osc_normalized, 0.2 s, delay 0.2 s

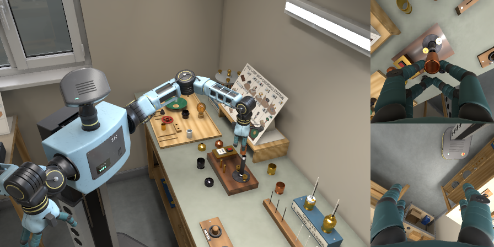R 271 -389 425, 0 0 -100, 0 100 0, 112, tips 19 -66 131, 19 66 131, -19 66 131, -19 -66 131. L 495 451 233, 0 0 -100, 24 -97 0, 22, tips 19 19 130, 19 -19 131, -19 -5 127, -19 6 127. Base. Camera 835 -630 1175, -41 69 -59, 86 51 0

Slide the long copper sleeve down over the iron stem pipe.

[-0.004, 0.001, 0.001, 0.000, 0.000, 0.000, -1.00, 0.000, 0.000, 0.000, 0.000, 0.000, 0.000, 0.000, 0.000, 0.000, 0.000, 0.000, 0.000, -0.008, -0.010, -0.035, 0.050, -0.093, 0.001, 0.87, 0.000, 0.000, 0.000, 0.000, 0.000, 0.000, 0.000, 0.000, 0.000, 0.000, 0.000, 0.000, 0.000, 0.000, 0.000]
